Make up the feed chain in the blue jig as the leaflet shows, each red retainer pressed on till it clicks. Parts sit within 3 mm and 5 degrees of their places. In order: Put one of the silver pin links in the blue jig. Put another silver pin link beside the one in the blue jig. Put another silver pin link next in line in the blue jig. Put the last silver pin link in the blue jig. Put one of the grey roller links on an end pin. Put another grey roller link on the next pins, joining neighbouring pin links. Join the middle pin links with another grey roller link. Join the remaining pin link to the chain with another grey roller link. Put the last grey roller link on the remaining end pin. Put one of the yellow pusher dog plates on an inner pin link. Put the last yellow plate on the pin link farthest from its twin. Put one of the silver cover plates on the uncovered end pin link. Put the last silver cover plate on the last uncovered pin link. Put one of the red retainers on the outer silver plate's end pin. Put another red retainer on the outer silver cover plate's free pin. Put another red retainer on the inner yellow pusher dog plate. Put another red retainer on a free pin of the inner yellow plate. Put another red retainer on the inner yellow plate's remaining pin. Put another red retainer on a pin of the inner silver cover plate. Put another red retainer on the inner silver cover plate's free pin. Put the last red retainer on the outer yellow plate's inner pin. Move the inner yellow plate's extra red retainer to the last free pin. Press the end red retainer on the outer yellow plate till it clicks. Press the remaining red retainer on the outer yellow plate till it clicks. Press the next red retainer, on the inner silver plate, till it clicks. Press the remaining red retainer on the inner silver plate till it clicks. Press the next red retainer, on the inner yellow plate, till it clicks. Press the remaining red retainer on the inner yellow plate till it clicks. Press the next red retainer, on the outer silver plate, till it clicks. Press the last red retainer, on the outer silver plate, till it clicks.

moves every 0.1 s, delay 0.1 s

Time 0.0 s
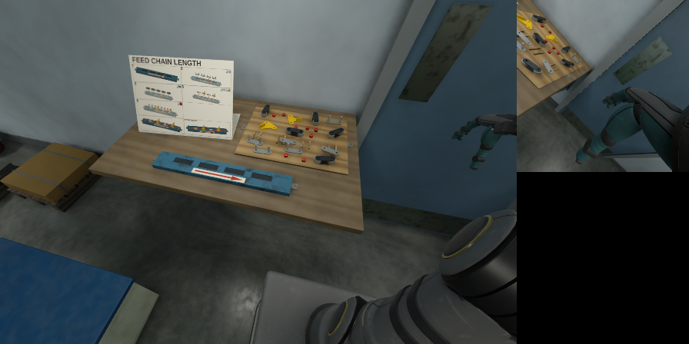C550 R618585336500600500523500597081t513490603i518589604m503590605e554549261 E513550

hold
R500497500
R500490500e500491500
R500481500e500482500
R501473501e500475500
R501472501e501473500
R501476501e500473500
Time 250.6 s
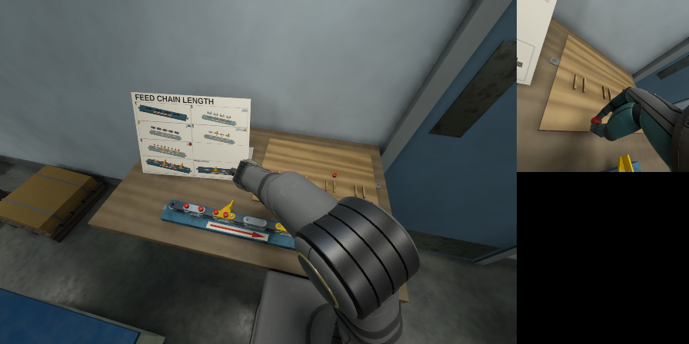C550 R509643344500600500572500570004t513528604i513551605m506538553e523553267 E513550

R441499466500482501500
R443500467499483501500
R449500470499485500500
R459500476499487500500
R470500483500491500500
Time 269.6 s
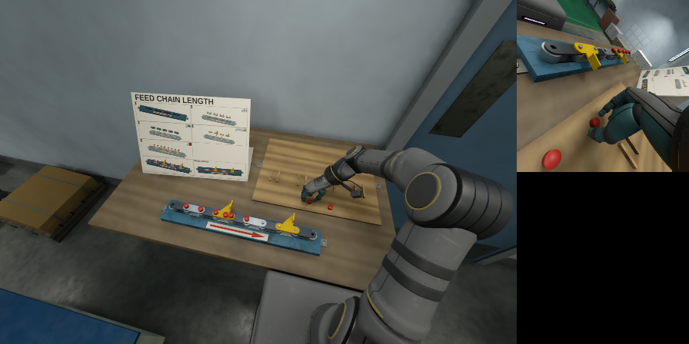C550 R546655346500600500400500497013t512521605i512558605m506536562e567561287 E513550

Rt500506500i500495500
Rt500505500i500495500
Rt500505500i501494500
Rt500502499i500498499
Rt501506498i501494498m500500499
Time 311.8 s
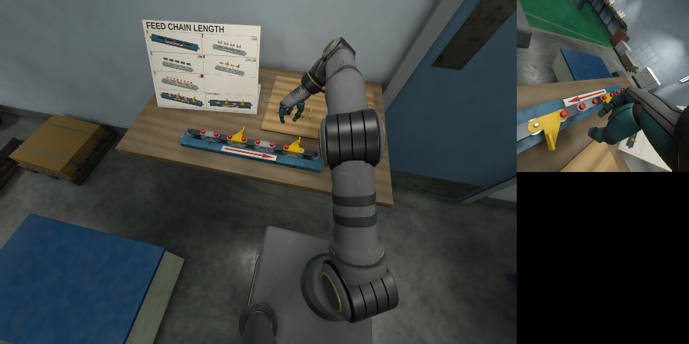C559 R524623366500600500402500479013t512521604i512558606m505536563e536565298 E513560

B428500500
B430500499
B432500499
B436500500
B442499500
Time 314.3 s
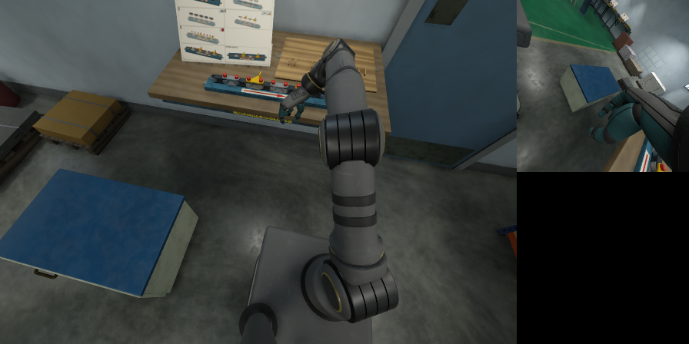C560 R525626370500600500402500478013t512521604i512558606m505536563e537567303 E513560

R501527499e500527500
R501526500e500527500
R501525500e500526500
R501526500e500526500
R501525500e500526500
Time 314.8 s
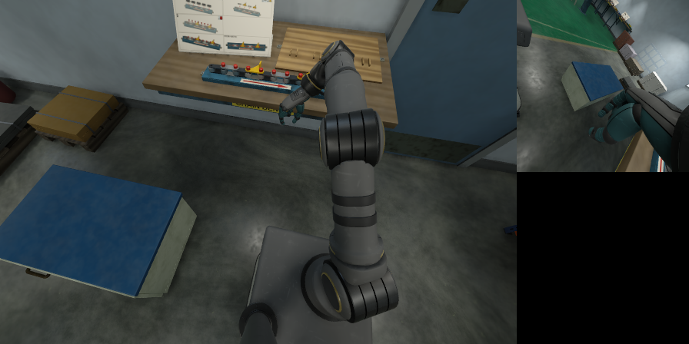C559 R523624370500600500403500478013t512521604i512558606m505536563e536565303 E513560

R501525500e500526500
R500525500e500526500
R501525500e500526500
R500525500e500526500
R501525500e500526500
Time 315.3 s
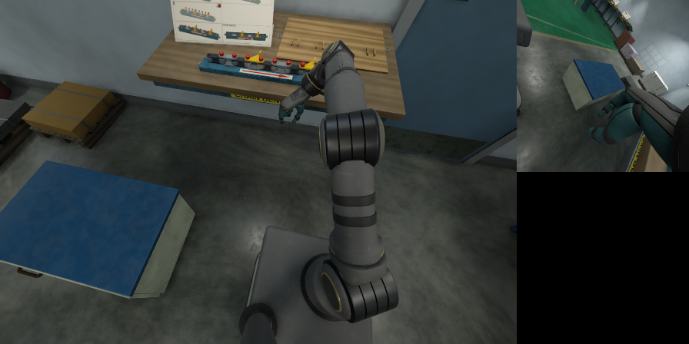C560 R527628372500600500402500480013t512521604i512558606m505536563e539570304 E513560

R501525499e500526500
R501526499e500526500
R501526500e500526500
R500524500e500526500
R500525500e500526500
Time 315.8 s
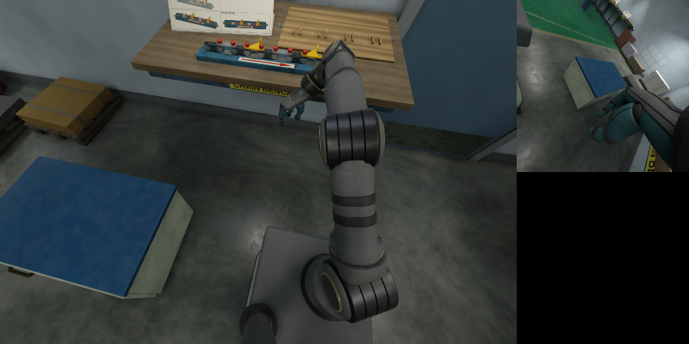C560 R523624368500600500402500480013t512521604i512558606m505536563e535565301 E513560

R500526500e500526500
R501526500e500526500
R501526500e500526500
R501525500e500526500
R501524500e500526500
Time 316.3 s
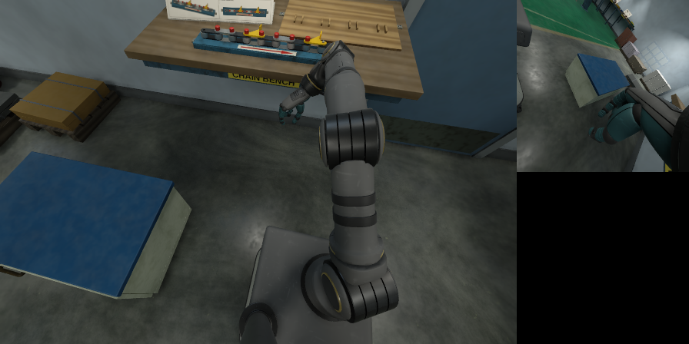C560 R524625370500600500402500478013t512521604i512558606m505536563e536565303 E513560

R501522500e500525499
R501518500e500524499
R500512500e500517499
R500506500e500510499
hold
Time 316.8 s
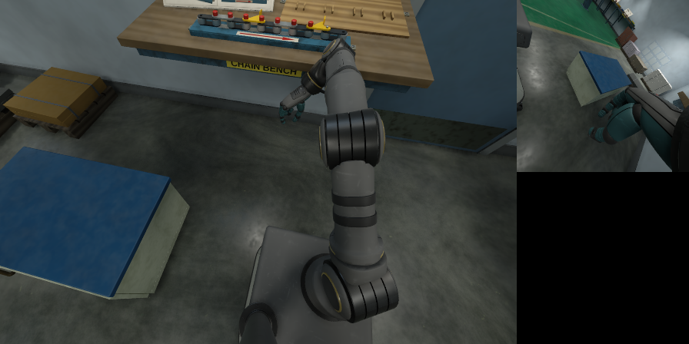C561 R524630366500600500402500480013t512521604i512558606m505536563e536571299 E513560

hold
hold
R500504497500499500500t500499500i500501499
R500508494500498500500t500498500i500502499
R498515490500497500500i500502500
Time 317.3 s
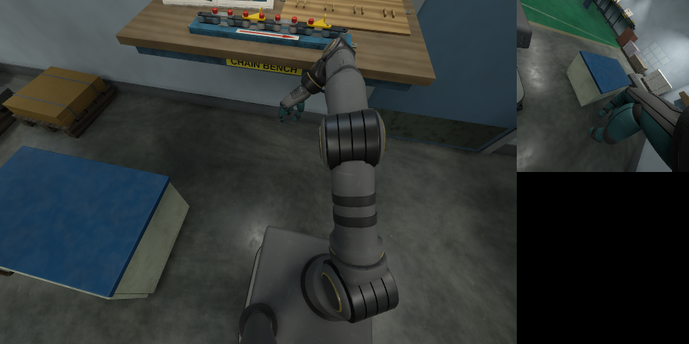C560 R522623371500600500402500479014t512520604i513558605m505536563e534563304 E513560

R497521486500495500500
R495530480500493500500
R495537476500492500500
R493545471500490500500
R493550467500489500500
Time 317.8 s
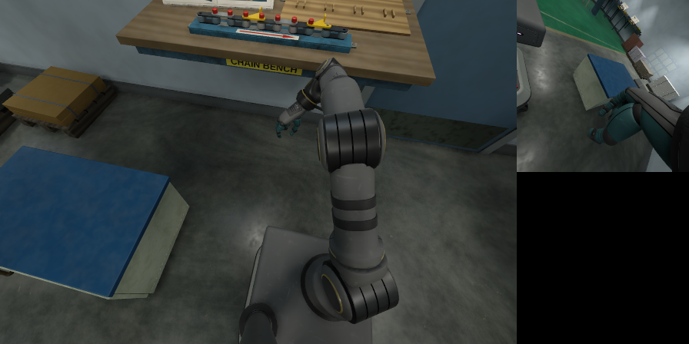C560 R520636363500600500405500469016t512519604i513560606m505536563e532561302 E513560

R492553465500488500500e490502499
R491554464500488500500e488505502
R491554464500488500500
R491554464500488500500
R492554464500488500500
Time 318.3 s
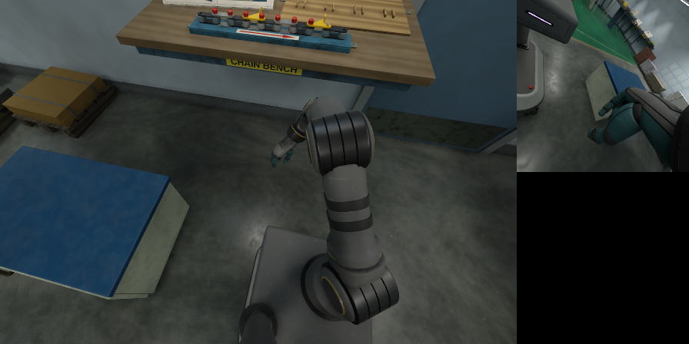C560 R517656350500600500411500455016t512519604i513560606m505536563e528563302 E513560

R492554464500487500500
R492554464500487499500
R492554464499488499500e487522512
R491553464500488500500e486524512
R492553465500488500500e486526512
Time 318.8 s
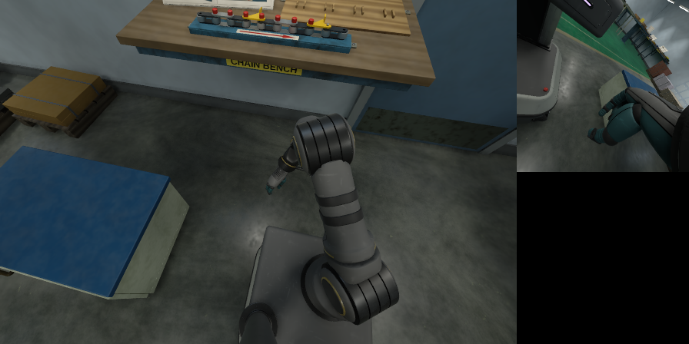C560 R513680335500600500420500439016t512519604i513560606m505536563e525569306 E513560

R493551465500488500500e489527512
R494548465500489500500
R496544465500491500500e501525513
R498541465500492500500e514522515
R499537467500493500500e524521517
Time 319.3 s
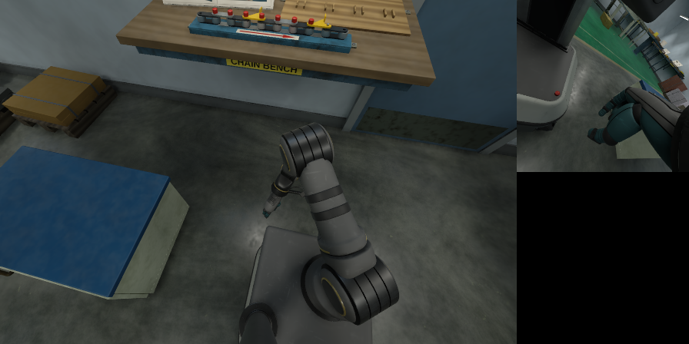C560 R510700320500600500431500427016t512519604i513560606m505536563e521580312 E513560

R500533467500494500500e528521516
R501530468500494501500e527521514
R502528468501495501500e525523512
R502527469501495501500e524525511
R502527468500495500500e520525509
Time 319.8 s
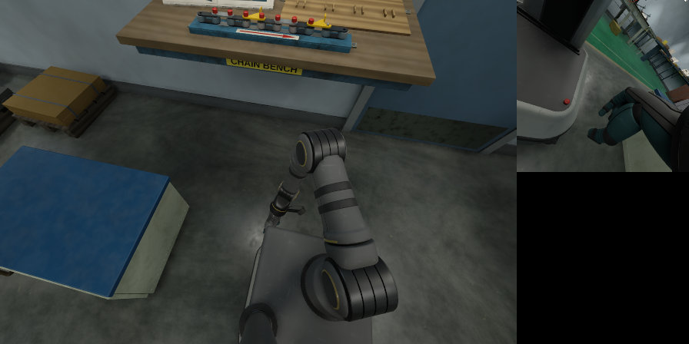C560 R510714306500600500438500422016t512519604i513560606m505536563e531589318 E513560

R503527468500495500500e519529508
R503527468500496500500e516529506
R503525471500496500500e513529504
R502523473500496500500
R502520477
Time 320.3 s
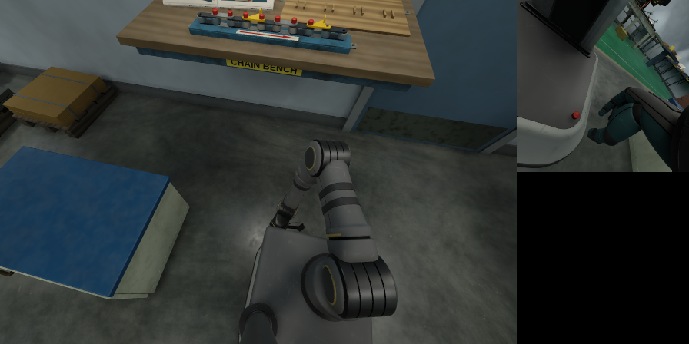C560 R511728292500600500444500417016t512519604i513560606m505536563e539604321 E513560

R502516481500497500500
R502511487e508516500
R501507491e509511500
R501504495
hold
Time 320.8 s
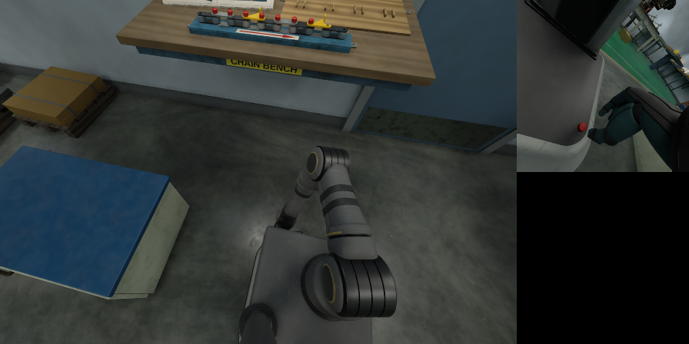C560 R512732286500600500446500416016t512519604i513560606m505536563e542610321 E513560

hold
hold
hold
hold
hold
hold
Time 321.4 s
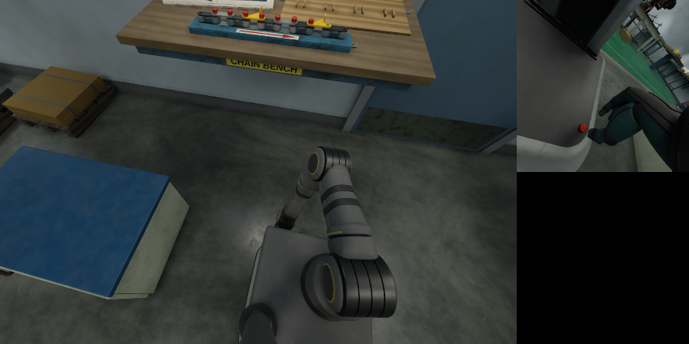C560 R512732286500600500446500416016t512519604i513560606m505536563e542610321 E513560

hold
hold
R499500499
hold
hold
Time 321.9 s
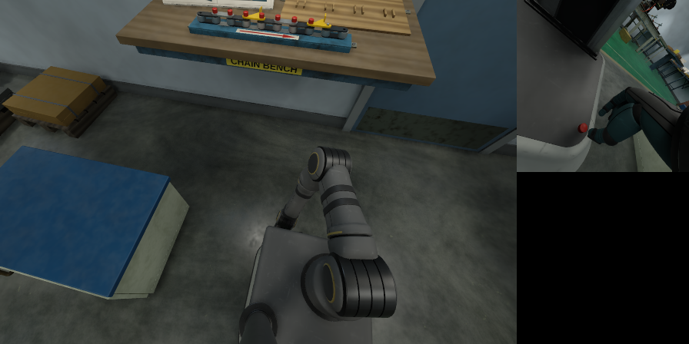C560 R512732286500600500446500416016t512519604i513560606m505536563e542610321 E513560

R500499500
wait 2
R501501500t500495500i500505500
R501502501t500489500i500510500
R501504501t500484500i500515500
R501505501t500482500i500517500e505508499
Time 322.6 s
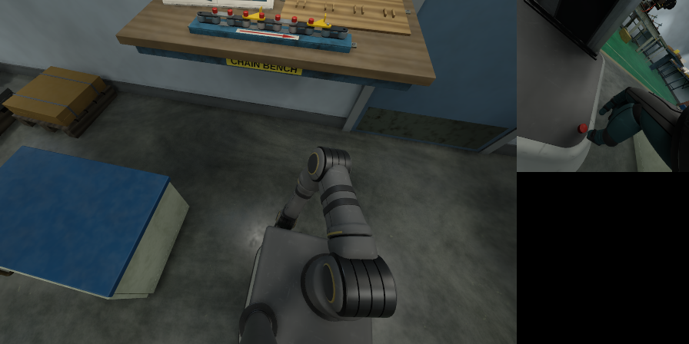C560 R512732286500600500446500416023t512515604i513564606m505536563e542610321 E513560

R501507501t501484500i500515500
R501508501t501485498i501513498
R501509502i500508498
R501508501t500495499e504510499
R501508501e505510499
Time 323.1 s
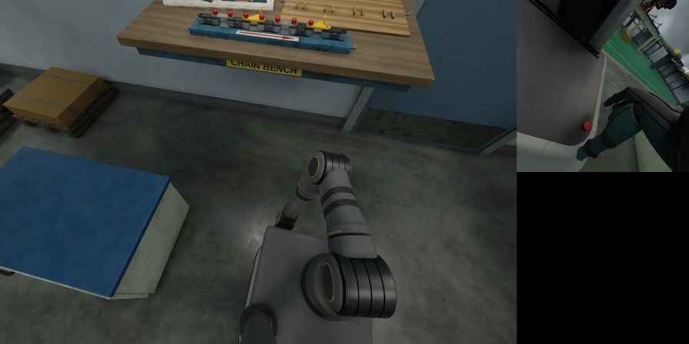C560 R512737286500600500446500416059t513490603i513588604m505536563e544615321 E513560

R501507501i500501500e507509499
R501505501
R501504501
hold
hold
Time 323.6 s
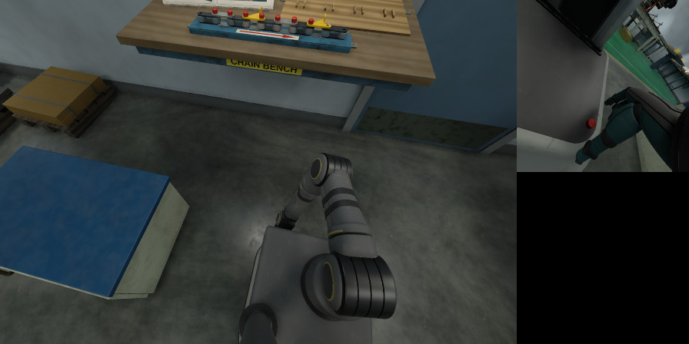C560 R512739287500600500446500416061t513489603i513589604m505536563e545617321 E513560

hold
hold
hold
hold
hold
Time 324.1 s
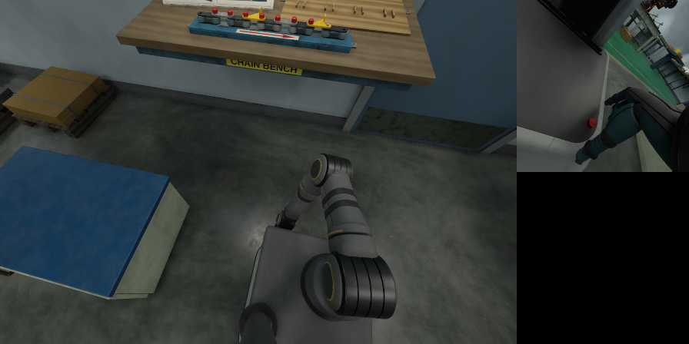C560 R512739287500600500446500416061t513489603i513589604m505536563e545617321 E513560

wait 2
R500500500
R500501500
R500503500e504504499
R500505500e504505499
R500505501e507508498
R501506501e505508498
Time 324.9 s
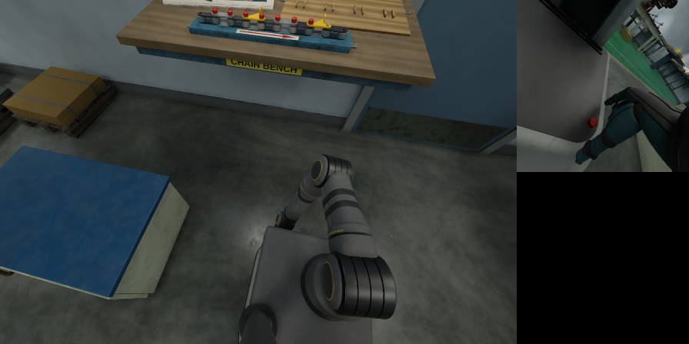C560 R512740287500600500446500416061t513489603i513589604m505536563e546619320 E513560

Re503505499
R501503500
hold
hold
hold
Rt500510501i500495501
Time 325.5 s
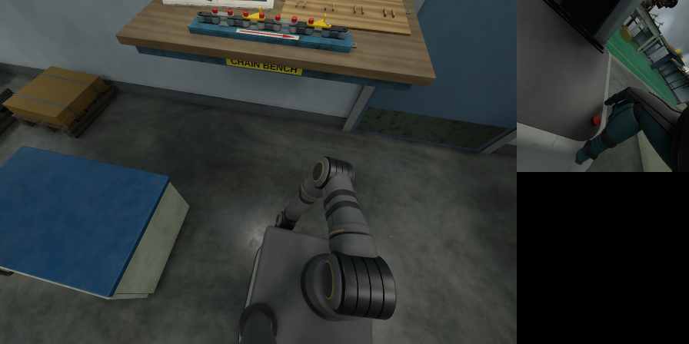C560 R513741287500600500446500416061t513489603i513589604m505536563e547620320 E513560

Rt500516501i500489501
Rt500515501i500489501
Rt500512500i500488500
Rt500513500i500487500
Rt500513500i500487500
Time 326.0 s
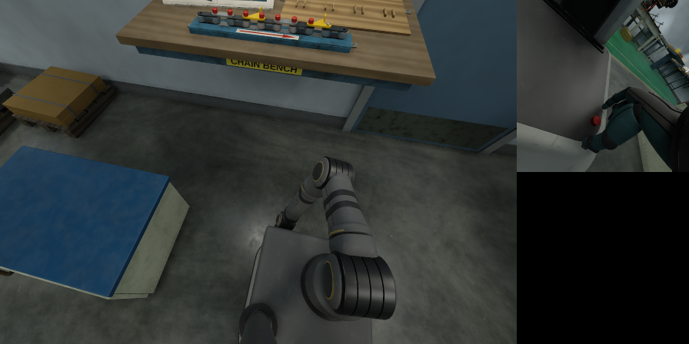C560 R513742287500600500446500416038t513506605i513576605m505536563e547620320 E513560

Rt500511500i500488500
Rt500501500i500498500m500500499
Rt500505499i500494499m501500498
Rt500501500i500496500m500501500
Rt500501500i500498500
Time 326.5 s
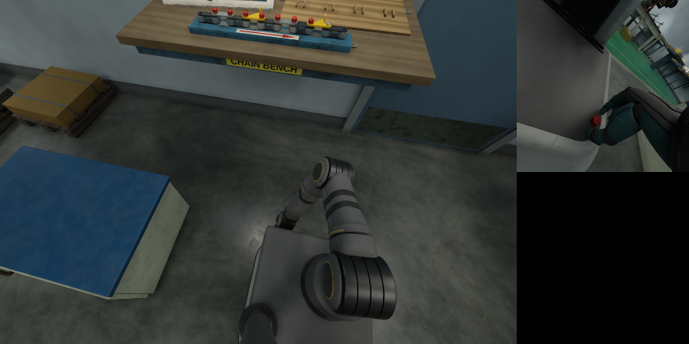C560 R513742287500600500446500416017t513519604i513561605m505536561e547620320 E513560

Rt500505499i500495499m500500499
Rt500501500i500499500m500500501
Rt500504499i500496499m500500499
Rt500498501i500501501m500500501
Rt500502500i500499500
Rt500498501i500501501
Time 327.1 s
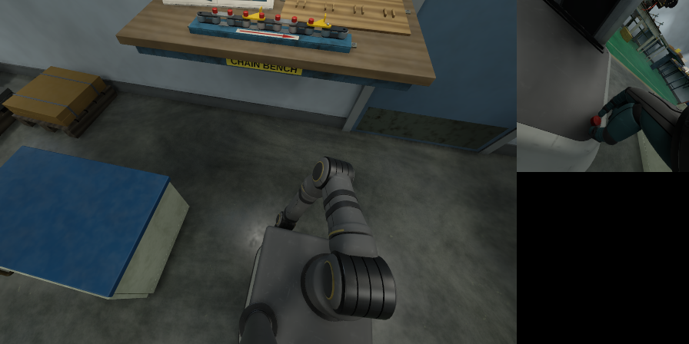C560 R513742287500600500446500416013t513521604i513558605m505536562e547620320 E513560

Rt500499500
hold
hold
hold
hold
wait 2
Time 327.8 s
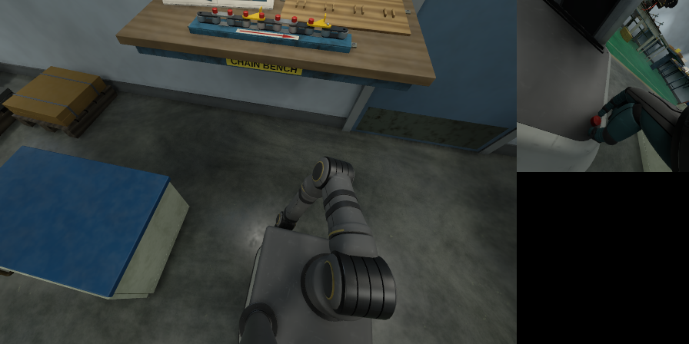C560 R513742287500600500446500416014t513520604i513559606m505536562e547620320 E513560

R500500499
hold
hold
hold
hold
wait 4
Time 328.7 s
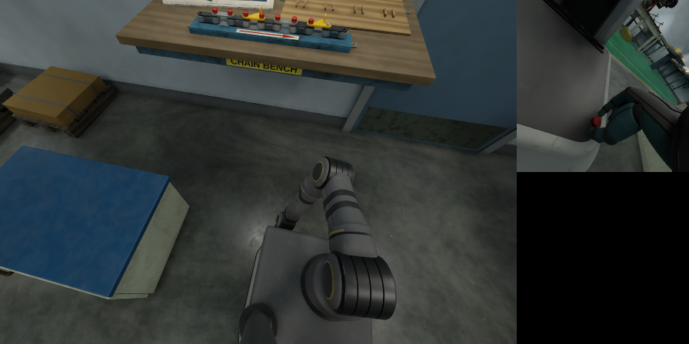C560 R513742287500600500446500416014t513520604i513559606m505536562e547621320 E513560

hold
hold
hold
hold
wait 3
R501500500
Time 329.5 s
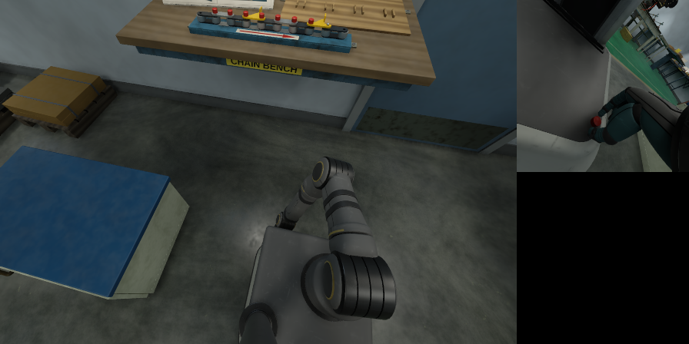C560 R513742287500600500446500416014t513520604i513559606m505536562e547621320 E513560

hold
hold
R501499500
hold
hold
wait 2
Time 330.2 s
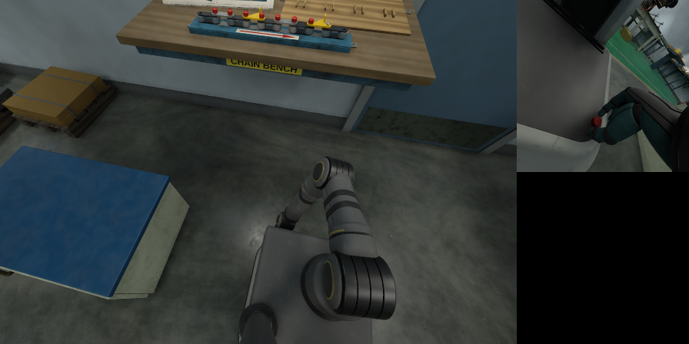C560 R513742287500600500446500416014t513520604i513559606m505536562e548620320 E513560

Rt500503500i500496500
Rt500505500i500494500
Ri500494500
Rt500504500i500494500
Rt500504500i501494500
Rt500504500i501493500
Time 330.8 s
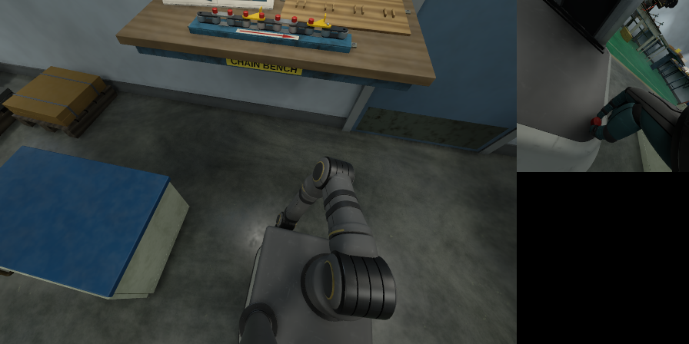C560 R513742287500600500446500416007t513525604i513552606m505536562e547620320 E513560

Rt500503499i500495498
Rt501506498i501492497m500500498
Rt501507498i501493497m500500497
Rt500510498i501492498
Rt500510498m500500497
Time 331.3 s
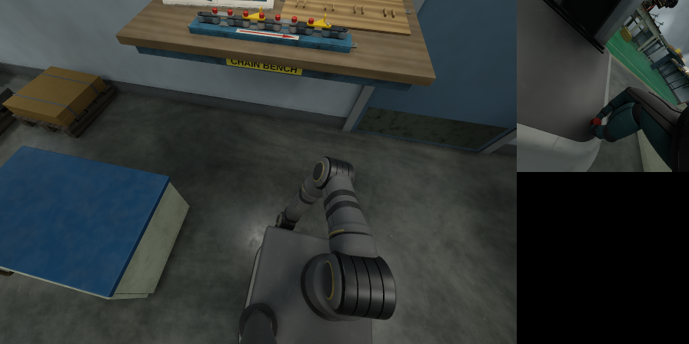C560 R513742287500600500446500416005t513525605i513549606m505537561e547620320 E513560

Rt500509498
hold
Rt501508498i502491497m500500497
hold
hold
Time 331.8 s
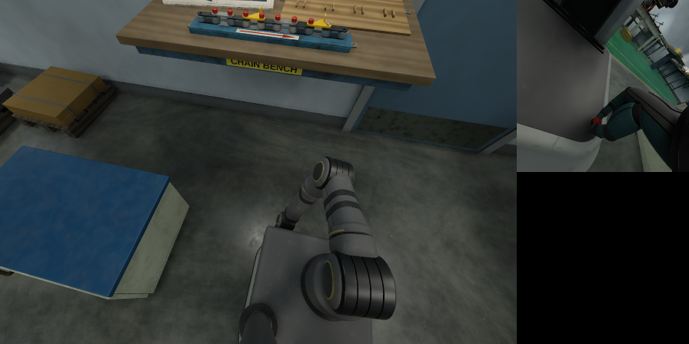C560 R513742287500600500446500416004t513526605i513550606m505537557e547620320 E513560

R500498500m500501498
R500496500
R500492500
R500489500
R500487500
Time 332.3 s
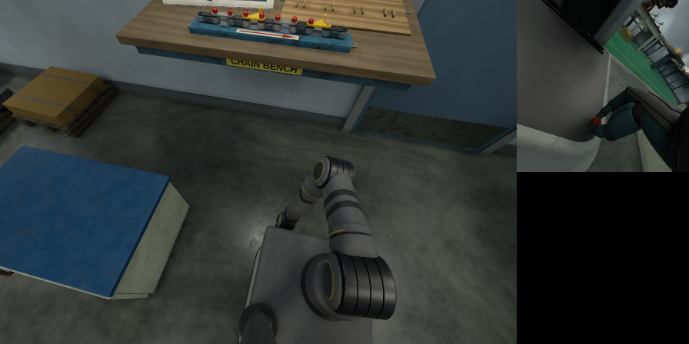C560 R513741287500600500446500416005t513526605i514550606m505538554e548619320 E513560

R500485500
R501485500
R501486500
R500489500
R500492500
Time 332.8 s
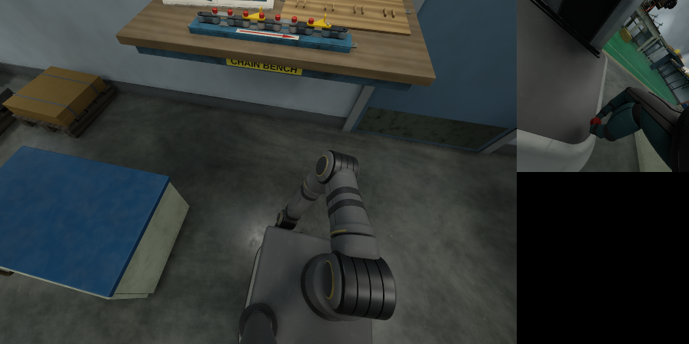C560 R513734286500600500446500416005t513526605i514550606m505538554e548613321 E513560

hold
hold
hold
hold
Rt502508498
hold
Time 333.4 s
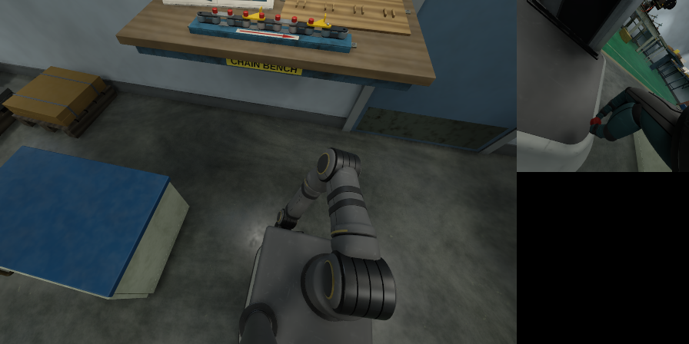C560 R513733287500600500446500416005t513526605i514550606m505538554e549612321 E513560

hold
R500498502
R499495504
R499491508500501500500
R499488512
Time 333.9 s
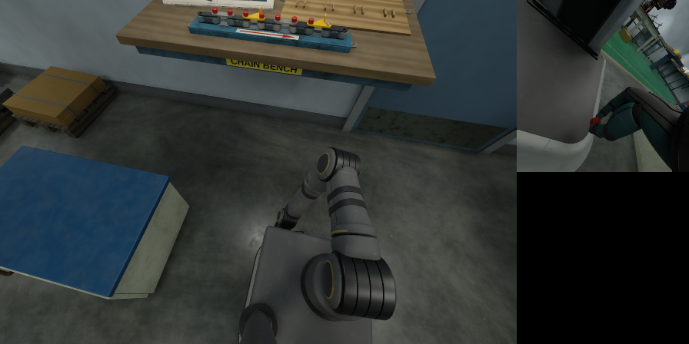C560 R513732287500600500446500416005t514526605i514550606m505538554e548611321 E513560

R499483518500502500500
R498479522500502500500
R499473527500503500500
R500468530500503500500
R501463534500504500500
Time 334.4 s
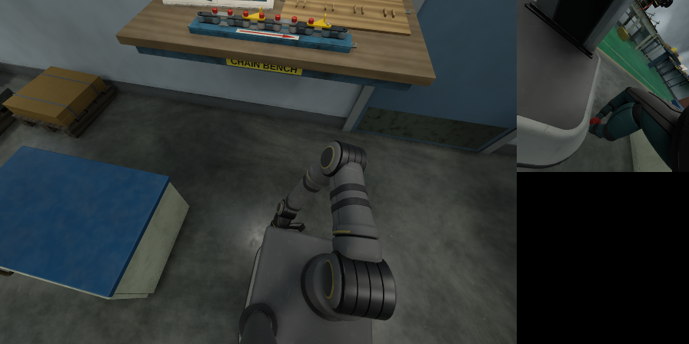C560 R512725295500600500444500417005t514526605i514550606m505538554e549604321 E513560

R503460536500504501500
R505458537500505500500
R507456537500505500500
R508455537500506500500
R510453535500506500500
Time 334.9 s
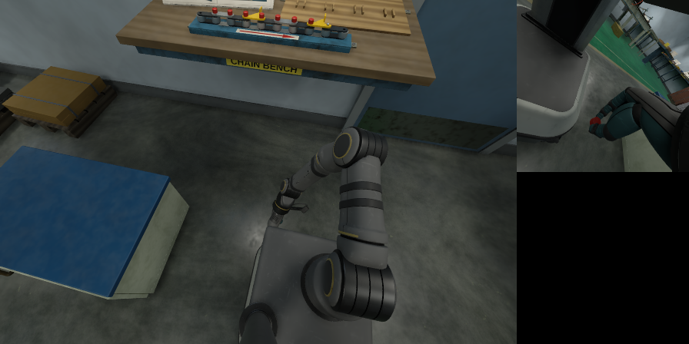C560 R513708309500600500439500421005t514526605i514550606m505538554e552589318 E513560

R510451532500506500500
R510449528499506500500
R510447523499506501500e504464479
R510445518499506501500
R510444512500507500500
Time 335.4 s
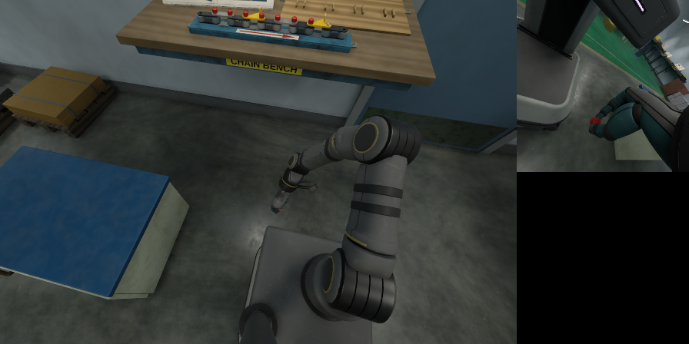C560 R518685323500600500431500427005t514526605i514550606m505538554e556570309 E513560

R509442507500507500500
R509441503500508500500
R509440500499508500500
R509439499499508500500
R509439498499508500500
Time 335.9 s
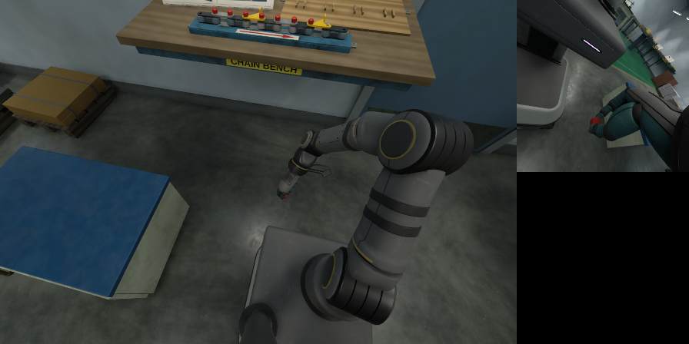C560 R522661326500600500424501435005t514526605i514549606m505538554e556554293 E513560

R509441498500507501500
R508443498499507501500
R507449499499506501500
R506455499499506500500
R506463499499505500500
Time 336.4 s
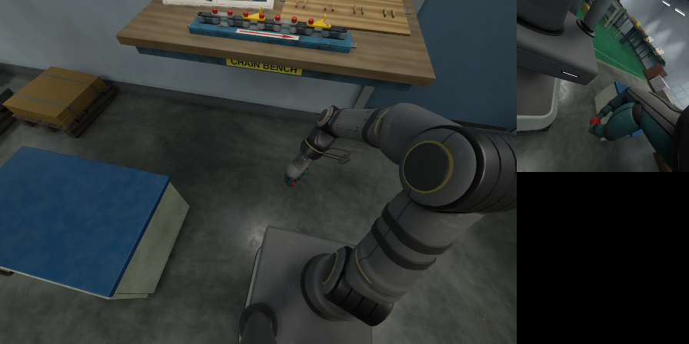C560 R525639325500600500418500443005t514526605i514549606m505538554e551546279 E513560

R505470499500504500500
R504478500
R503484500500502500500
hold
hold
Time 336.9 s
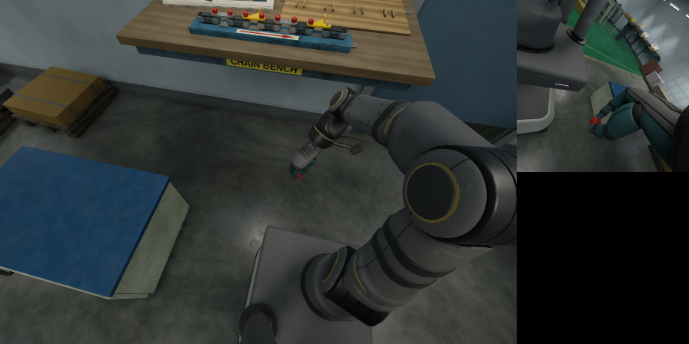C560 R526626325500600500415500447005t514526605i514549606m505538554e547543271 E513560

hold
hold
R500498500
R500495500e500496501
R500490500e500491501
R501485501e500484501
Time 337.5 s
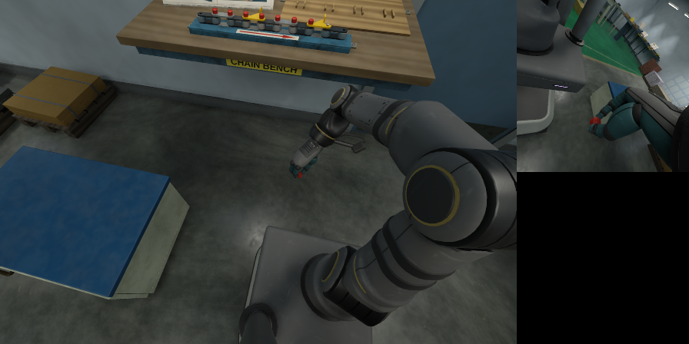C560 R526625324500600500415500448005t514526605i514549606m505538554e547543271 E513560

R501480501e500479501
R501474500e500475500
R501469500e499473499
R501466500e498472497
R500469500e499473499
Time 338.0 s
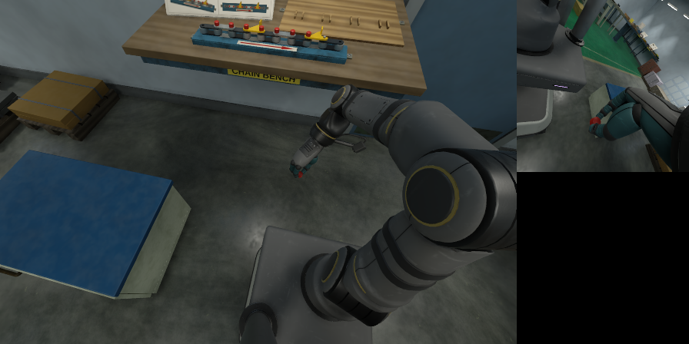C561 R532625319500600500415500447005t514526605i514549606m505538554e553544265 E513560

R500471500e500473500
R500473500e501473501
R501473500e500473501
R501472500e500473500
R501473500e500473501
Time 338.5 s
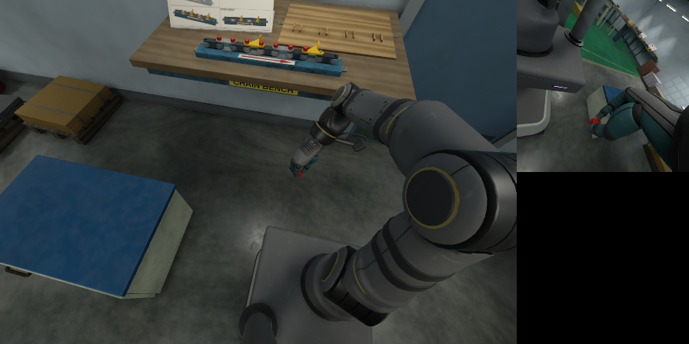C560 R530621322500600500415500447005t514526605i514549606m505538554e551541268 E513560

R500473500e500473501
R500472501e500473501
R500473500e500473501
R501472500e500473500
R501474500t500509498i500492498e500473501
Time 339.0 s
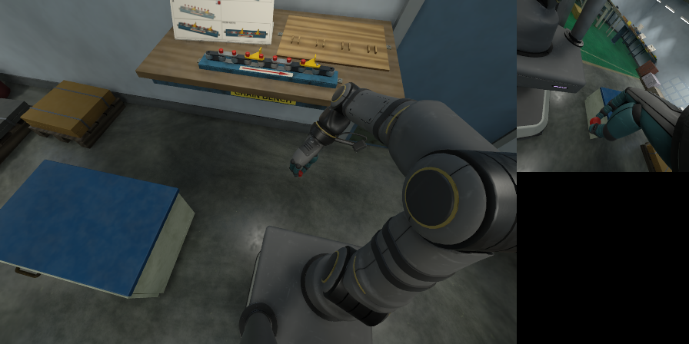C559 R528624323500600500415500447005t514526605i514549606m505538554e549544270 E513560

R501473500e500473501
R501473501e500473501
R501473500e500473500
R501473500e500473501
R500473500e500473500
